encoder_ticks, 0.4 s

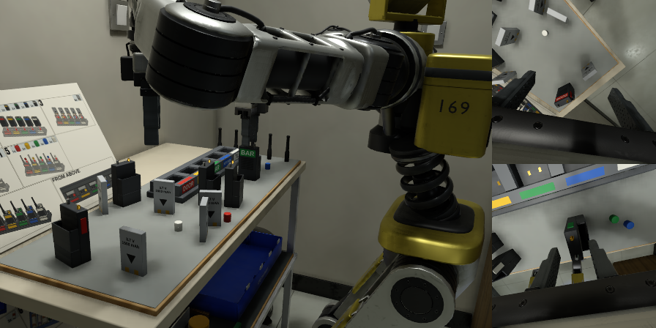R joints 100 37 -105 105 -84 79 59, 429 -132 926, 0 0 -100, 14 -99 0, 44. L joints 102 77 -82 118 -78 106 -97, 350 335 1040, 0 0 -100, -64 76 0, 110. Torso joints 392. Base. Camera -106 835 1180, 47 -84 -28, -87 -50 4
3189,2464,853,3238,1092,2951,2715,44,3204,2924,1117,3389,1157,3252,942,110,392,0,0,2048

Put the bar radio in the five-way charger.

3151,2459,834,3233,1052,2917,2726,44,3204,2924,1117,3389,1157,3252,942,110,392,0,0,2048
